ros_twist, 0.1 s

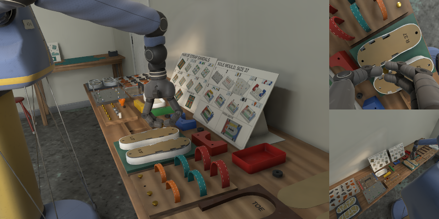R 696 -435 90, 0 -1 -100, -96 28 0, 2, tips 0 -14 159, 15 11 160, -15 10 160. Base. Camera 672 -1404 474, 3 95 -32, 99 -7 -9

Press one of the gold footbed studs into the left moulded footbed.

twist: {linear: {x: 0.073, y: 0.216, z: -0.004}, angular: {x: 0.00, y: 0.00, z: 0.00}}
gripper: {position: 0.000}
thumb: {thumb_x: 0.000, thumb_y: 0.000, thumb_z: 0.000}
index: {index_x: 0.000, index_y: 0.000, index_z: 0.000}
middle: {middle_x: 0.000, middle_y: 0.000, middle_z: 0.000}
cmd_vel: {linear: {x: 0.000, y: 0.000}, angular: {z: 0.00}}
